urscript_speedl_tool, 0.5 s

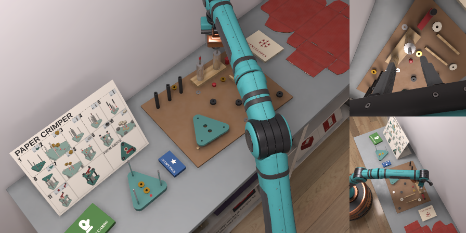R 76 1220 1193, 0 100 0, 100 0 -3, 48. Camera 1403, -6 82 57, 100 7 0

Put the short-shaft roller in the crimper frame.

speedl(in_tool([0.006, 0.006, 0.044, 0.00, 0.00, 0.00]), a=5)
rq_move(144)
